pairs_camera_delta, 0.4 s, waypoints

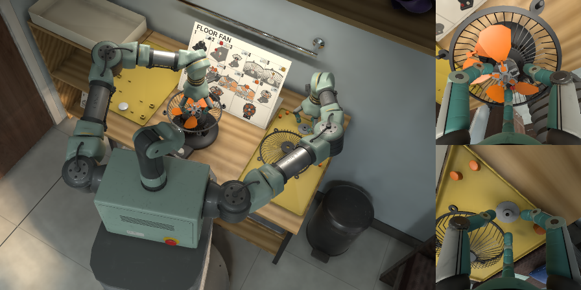R 361 -90 1674, -5 55 84, 94 31 -15, 50, tips 0 -33 147, 29 16 146, -28 16 147. L -82 -142 1552, -5 54 84, 88 42 -22, 60, tips 0 38 146, 33 -19 146, -33 -19 147. Base. Camera 2167, 5 -54 -84

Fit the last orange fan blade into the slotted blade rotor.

R: position x=+0 y=+0 z=+0 grip=+1 thumb thumb_x=+0 thumb_y=-1 thumb_z=+0 index index_x=+0 index_y=+0 index_z=+0 middle middle_x=-1 middle_y=+0 middle_z=+0 | L: position x=-1 y=+8 z=+12 rotation rx=-0.1 ry=-0.1 rz=+0.0 grip=-7 thumb thumb_x=+0 thumb_y=-4 thumb_z=+0 index index_x=-3 index_y=+2 index_z=+0 middle middle_x=+4 middle_y=+2 middle_z=+0
